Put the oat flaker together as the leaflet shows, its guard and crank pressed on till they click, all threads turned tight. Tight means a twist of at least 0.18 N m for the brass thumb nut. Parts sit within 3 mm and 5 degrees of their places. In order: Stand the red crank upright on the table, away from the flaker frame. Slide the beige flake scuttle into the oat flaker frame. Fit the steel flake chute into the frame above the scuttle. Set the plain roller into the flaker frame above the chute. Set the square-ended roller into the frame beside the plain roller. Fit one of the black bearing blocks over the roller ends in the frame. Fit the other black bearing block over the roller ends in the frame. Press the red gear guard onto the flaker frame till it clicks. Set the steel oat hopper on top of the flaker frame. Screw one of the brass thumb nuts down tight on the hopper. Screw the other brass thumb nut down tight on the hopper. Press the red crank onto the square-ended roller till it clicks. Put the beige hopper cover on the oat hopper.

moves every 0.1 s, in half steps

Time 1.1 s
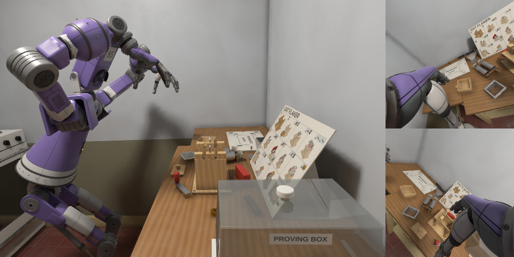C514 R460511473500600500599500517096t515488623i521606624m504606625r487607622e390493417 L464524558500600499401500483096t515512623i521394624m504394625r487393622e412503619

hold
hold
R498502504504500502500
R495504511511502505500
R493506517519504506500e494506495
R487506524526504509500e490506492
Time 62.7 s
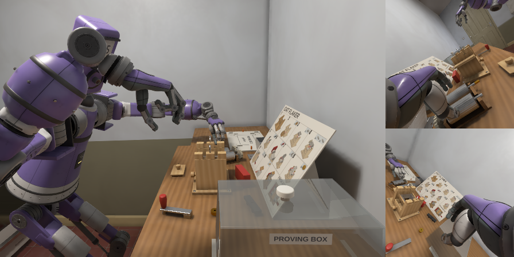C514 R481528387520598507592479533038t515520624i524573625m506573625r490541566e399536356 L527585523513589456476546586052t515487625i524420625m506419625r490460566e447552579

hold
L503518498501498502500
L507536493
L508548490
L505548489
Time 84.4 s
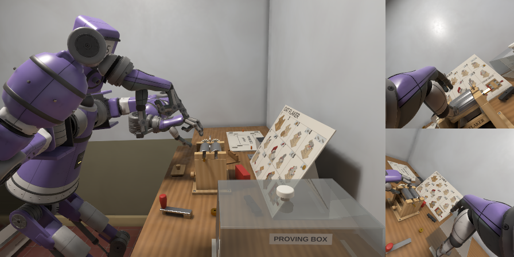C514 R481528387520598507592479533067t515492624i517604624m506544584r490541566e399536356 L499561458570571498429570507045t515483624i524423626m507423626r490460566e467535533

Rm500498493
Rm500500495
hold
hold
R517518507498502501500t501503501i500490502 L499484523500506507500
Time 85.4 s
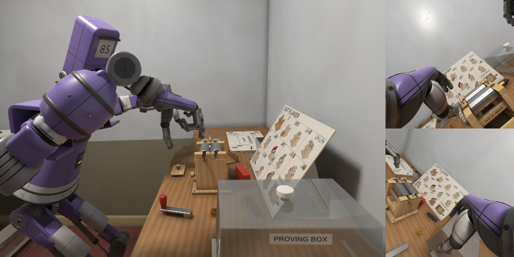C514 R496543392515599505594484530044t515503624i515582625m506543575r490541566e408538358 L498549477553584490418554520045t515483624i524423626m507423626r490460566e459527563

R578576528497508507500t500513500i500495500 L495448608504516519500e417488622
R579580530497508507500t500512500i500496500 L496456610503510515500e414496604
R579578530497508507500t500511499i501487498m500500498r500500499 L496462610502506510500e412504591
R578580531497508507500t500499500i500498500m500500499r500499500 L496464613502504506500e408510581
R579578530497508507500t500500501 L495470616502504506500e407516570
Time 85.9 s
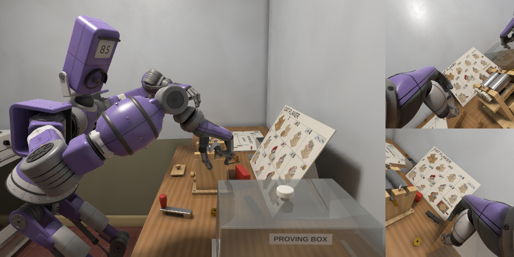C514 R516564400508600502597492523021t515520624i516569624m506543573r490541565e425546367 L496538506541590487415543530045t515483624i524423626m507423626r490460566e436527590

R579578530497508507500t500500501m500500501 L497470617504506509500e413514556
R577576529499506506500t500502500 L498474616505510514500
R573572527498506504500 L500476615505514518500
R562560522498506504500 L501482609507516520500
R550548519498506504500 L499484603508516519500
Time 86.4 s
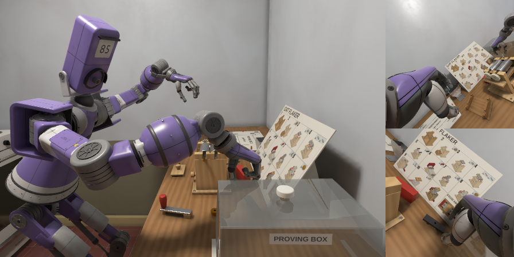C514 R535583407502600501598498518024t515519624i515574625m506543574r490540566e441551382 L495531536528595487414531540045t515483624i524423626m507423626r490460566e417530601

R539538514 L500488590508514514500
R530528511498502501500 L501492578505510511500
R516516506500502500500 L500494559506506508500
L500496542
L500496522
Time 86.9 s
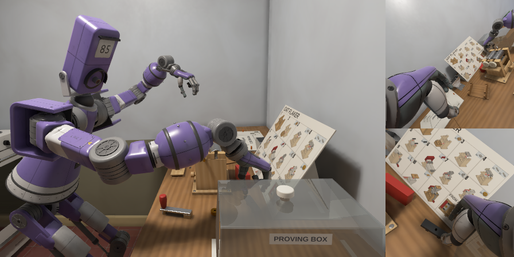C514 R541589410500600500599500515024t515519624i515574625m506543574r490540566e446552389 L495529555519598489415522548045t515483624i524423626m507423626r490460566e414531602

L500500507501500502500
L500500500
hold
hold
hold
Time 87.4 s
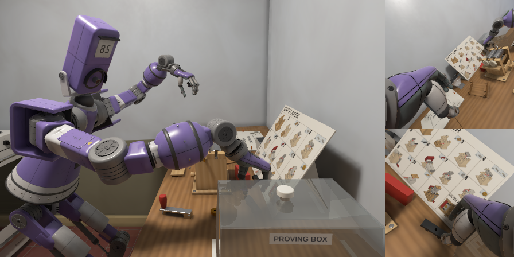C514 R541589409500600500599500515024t515519624i515574625m506543574r490540566e446552389 L495529556518598490415521548045t515483624i524423626m507423626r490460566e414531602

R499516508
R497534517
R498548518
R499550513
R499542506
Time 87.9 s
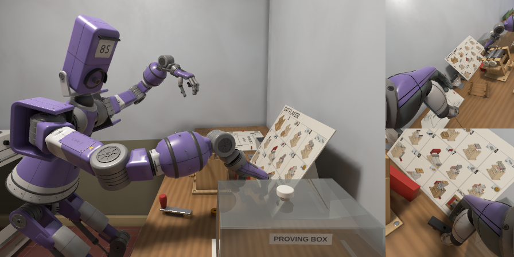C514 R541599413500600500599500515024t515519624i515574625m506543574r490540566e445556390 L495529556518598490415521548045t515483624i524423626m507423626r490460566e414531602

R500532503
R498516501
hold
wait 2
Rt500505500i500496500
hold
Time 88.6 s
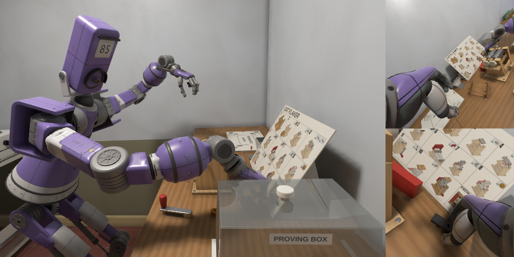C514 R541602413500600500599500515023t515520624i515573625m506543574r490540566e445558390 L495529556518598490415521548045t515483624i524423626m507423626r490460566e414531602

Rt500505500i500496500
Rt500504500i500496500
Rt499504500i499496500
Rt499504500i499496500
Rt500504500i500495500
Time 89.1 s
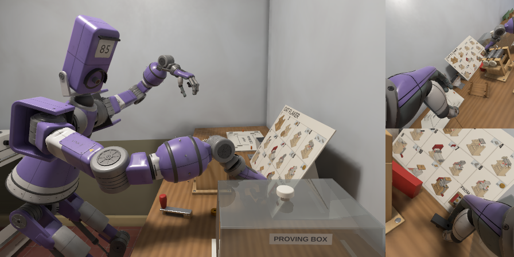C514 R541602413500600500599500515012t515528624i515567625m506543574r490540566e445558390 L495529556518598490415521548045t515483624i524423626m507423626r490460566e414531602

Rt500504500i500495500
Rt500504500i500495500
Rt500503499i500496499
Rt501509497i502490497m500500498r500501498
Rt502516495i503485495m500500497r500500497
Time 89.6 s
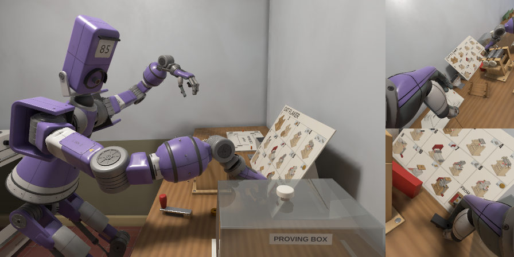C514 R541602413500600500599500515008t515530624i515563625m506543574r490540565e445558390 L495529556518598490415521548045t515483624i524423626m507423626r490460566e414531602

Rt502517494i503484494m500500497r500500497
Rt501518494i502483494m500500497r500500497
R500496500m500500497r500500497
R500486500t502517495m500500497r500500497
R502474499m500500497r500501497
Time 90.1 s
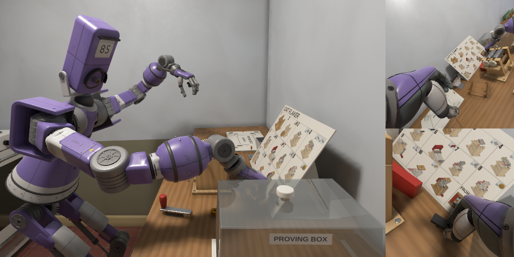C514 R541601413500600500599500515007t515531624i515562625m506544569r490540560e445558390 L495529556518598490415521548045t515483624i524423626m507423626r490460566e414531602

R500464500
R500462500m500500497r500501498
R500462500
R500472500m500500497r500501498e503480498
hold
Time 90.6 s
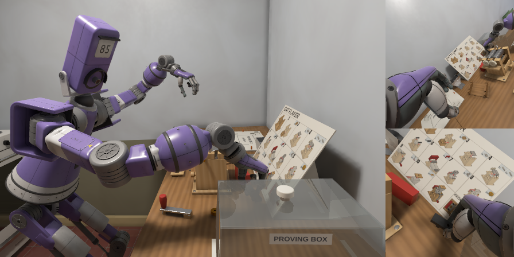C514 R541592413500600500599500516007t515531624i515562625m506544564r490542557e446554389 L495529556518598490415521548045t515483624i524423626m507423626r490460566e414531602

hold
Rm500501499r500501500
hold
R498486501498498501500
R493460505498492501500
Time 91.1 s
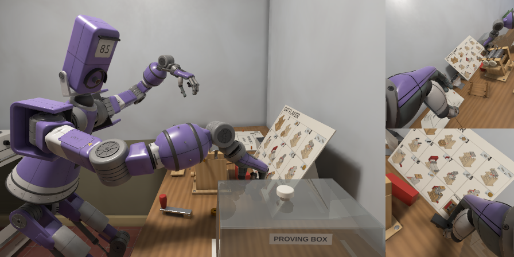C514 R541591413500600500599500516008t515531624i515562625m506545563r490543556e446553389 L495529556518598490415521548045t515483624i524423626m507423626r490460566e414531602

R487432509500484500500
R482408513502476499500
R476398524501468502500
R470396541501460502500
R463414562501450502500
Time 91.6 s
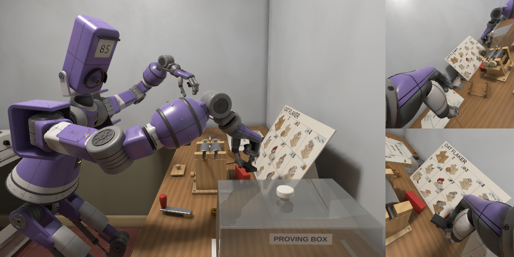C514 R535568418500600500592500539008t515531624i515562625m506545563r490543556e447543389 L495529556518598490415521548045t515483624i524423626m507423626r490460566e414531602

R459438585501442502500
R460458599501436502500e520478532
R462464602501436502500
R463460604500434503500
R464456608501432504500
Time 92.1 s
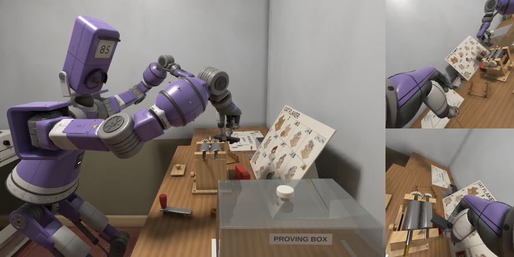C514 R525554444499600500556501583008t515531624i515562625m506545563r490543556e452537399 L495529556518598490415521548045t515483624i524423626m507423626r490460566e414531602

R465468603501438504500
R462486600501444502500
R463506587500454500500
R468522569501466502500
R479532547501476502500
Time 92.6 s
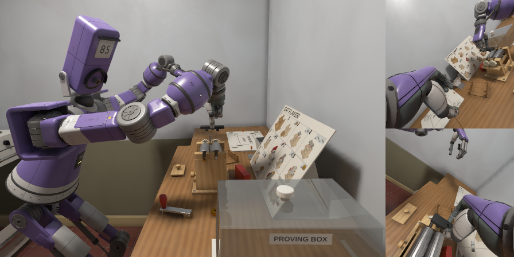C514 R515552468497600499511501599008t515531624i515562625m506545563r490543556e458535416 L495529556518598490415521548045t515483624i524423626m507423626r490460566e414531602

R492536520
R498532504
Re498506490
R500504500
hold
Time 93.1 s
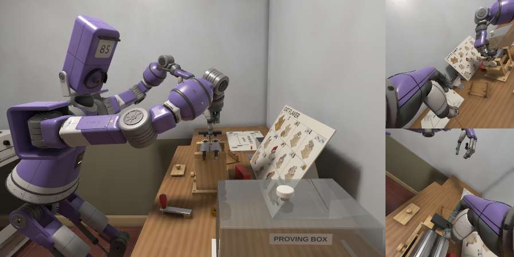C514 R514558471497600499506501600008t515531624i515562625m506545563r490543556e458538416 L495529556518598490415521548045t515483624i524423626m507423626r490460566e414531602

hold
R500502500
R499506498502502499500
R499510498
R500510500502500499500
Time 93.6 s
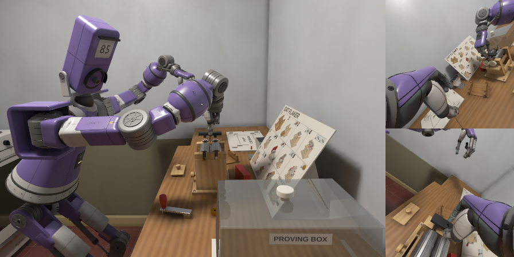C514 R514559471497600500507500600008t515531624i515562625m506545563r490543556e458539415 L495529556518598490415521548045t515483624i524423626m507423626r490460566e414531602

R500510500502500499500
R500510500
R500510500
R500510500
R500510500
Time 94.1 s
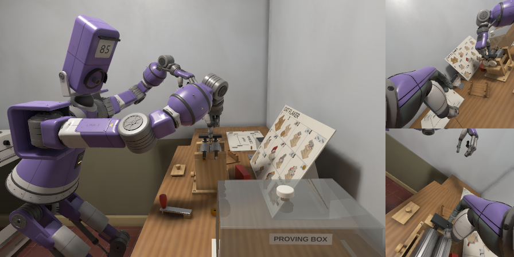C514 R514562471498600501507499600008t515531624i515562625m506545563r490543556e458541414 L495529556518598490415521548045t515483624i524423626m507423626r490460566e414531602

R500510500
R500510500
R500510500
R500510500
R500510500
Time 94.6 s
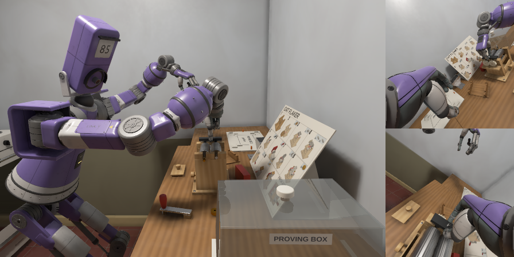C514 R514565471498600501507500600008t515531624i515562625m506545563r490543556e457543414 L495529556518598490415521548045t515483624i524423626m507423626r490460566e414531602

R500510500
R500510500
R500508500
hold
hold
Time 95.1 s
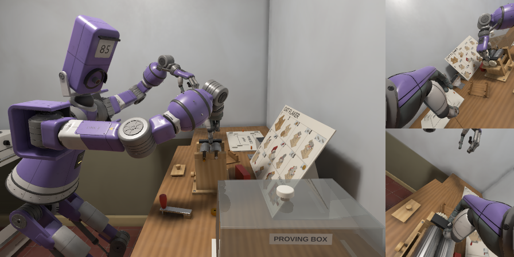C514 R514567471498600501507500600008t515531624i515562625m506545563r490543556e457544413 L495529556518598490415521548045t515483624i524423626m507423626r490460566e414531602

Rt501513496i502488496
Rt500504499i500496499
Rt500499500i500501500
Rt500498500i500501500
Rt500498500i500501500
Rt500498500i500502500
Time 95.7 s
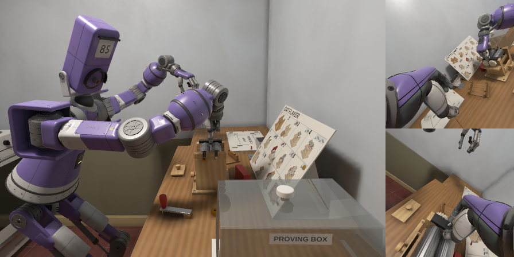C514 R514567471498600501507500600011t515529624i515565625m506545563r490543556e457544413 L495529556518598490415521548045t515483624i524423626m507423626r490460566e414531602

Rt500496500i500504500m500500502r500499501
Rt500495500r500499505
Rm500498507r500497506
Rt500499500i500501500m500498508r500498506
R500498500m500500507r500499505
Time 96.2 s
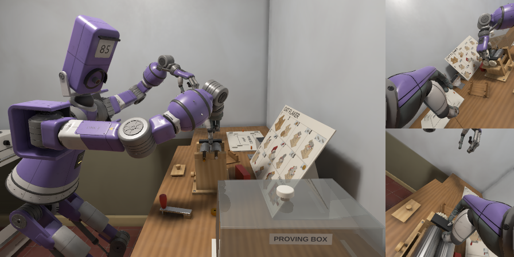C514 R514567471498600501507500600017t515524624i515569625m506543571r490540563e457544413 L495529556518598490415521548045t515483624i524423626m507423626r490460566e414531602

R500488500
R500476500m500500502r500500502
R500464500m500500502
R500456500
R500458500
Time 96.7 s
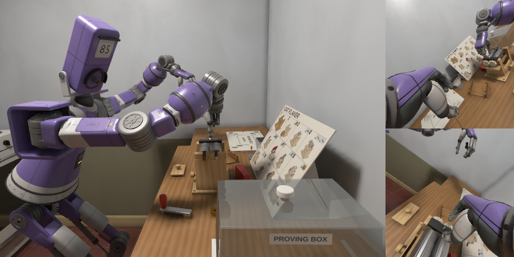C514 R514558471498600501507499600017t515524624i515569625m507543574r490540566e458540415 L495529556518598490415521548045t515483624i524423626m507423626r490460566e414531602

R500464500
R500480500
hold
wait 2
Lt500503501i499495501m499504498
Lt500512501i497486501m498518487
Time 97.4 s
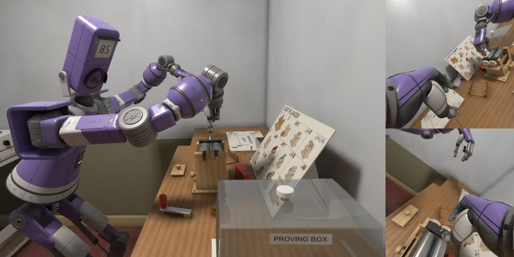C514 R514555471498600501507500600017t515524624i515569625m507543574r490540566e458537416 L495529556518598490415521548047t515485625i523420627m506427624r490460566e414531602

Lt500521500i495478499m499530468
Lt500524498i494478497m500526461
Lt500517497i494486497m501513469
Li497494498m501501484
Lm501500492
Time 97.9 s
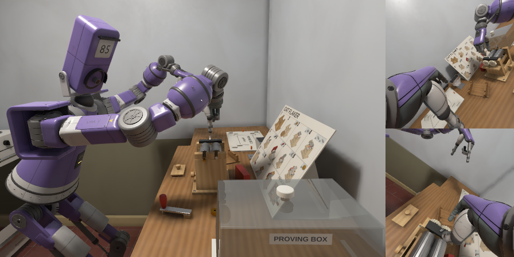C514 R514555471498600501507500600017t515524624i515569625m507543574r490540566e458537416 L495529556518598490415521548071t515512623i515395624m506456578r490460566e414531602

Lt500501500m500500495
Lm500501497
hold
R497498495500502500500 L502504503500498500500t500497501i500502501
R489490474502510499500 L509516513497484502500t500499500i500500501
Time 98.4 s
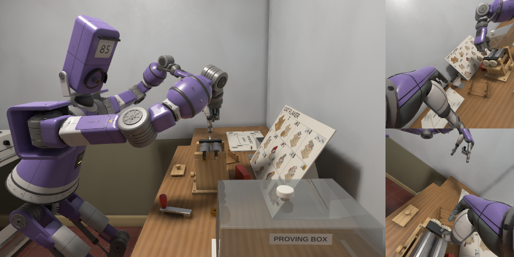C514 R514554470498600501508500600017t515524624i515569625m507543574r490540566e458537415 L495529557518598490414521547070t515511623i515395624m506457574r490460566e414531602

R480484448503520498500e480510426 L516530523493466505500
R469476421506530498500 L523542533492450506500
R462470404506536498500 L529552541490440507500t500501500
R458466395506540498500 L532558549487434506500
R457466393506542498500 L532560549486432505500
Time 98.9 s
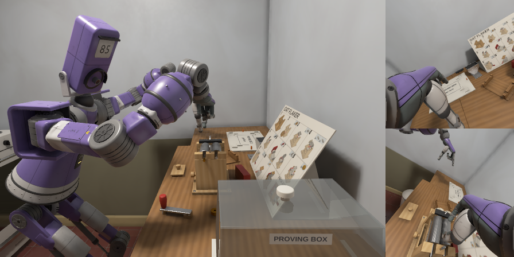C514 R505547447502600506539494592017t515524624i515569625m507543574r490540566e448541391 L502542567517598489402517497071t515512623i515396624m506457574r490460566e411534603

R456466392508542497500 L533562550485430503500
R457468393508540497500 L532560549487430502500
R457466393505540497500e422492423 L532560549486430500500e512500496
R457466393505542497500 L532560549486432498500
R457464393505542497500 L532560549487430495500
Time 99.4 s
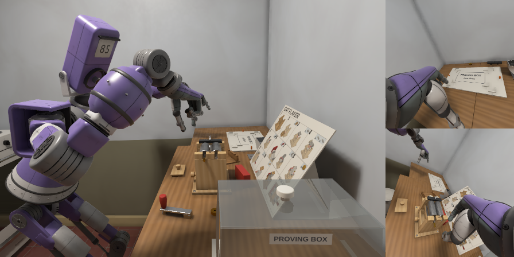C514 R493538418509599510570487570017t515524624i515569625m507543574r490540566e427541368 L511558581524596488423511437070t515512623i515396624m506457574r490460566e413535602

R457466393504540495500 L532564549487430495500
R459466397504540495500 L532564549487430492500
R462470404504538495500 L530562547488430489500
R467474418502532496500 L530562547489430488500
R471478430501528494500 L532562546491430487500e558510471
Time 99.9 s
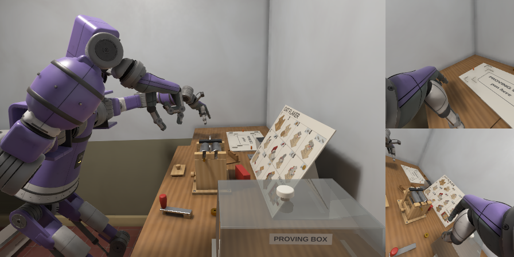C514 R483530393517598508589481542017t515524624i515569625m507543574r490540566e407539358 L520575594537593497478506403070t515512623i515396624m506457574r490460566e424539598

R479484446500520497500 L531560544492432489500
R484488460500514497500 L530556543494436487500
R492492481500508500500e481490494 L525552536496444488500
R498498497e492492499 L521540529500454490500
R500500500e501500502 L516532523500464493500
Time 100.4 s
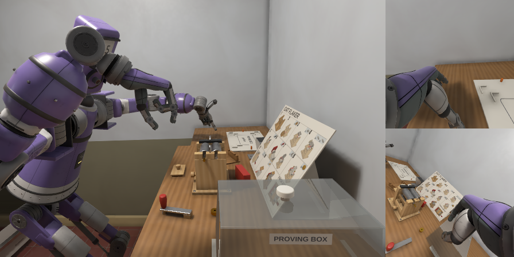C514 R480528387519598507592479533017t515524624i515569625m507543574r490540566e400537356 L527588604543589514529501404070t515512623i515396624m506457574r490460566e439543589

Re503502500 L511522516498474494500
L507512507
L501502502502496499500
L500498500
hold
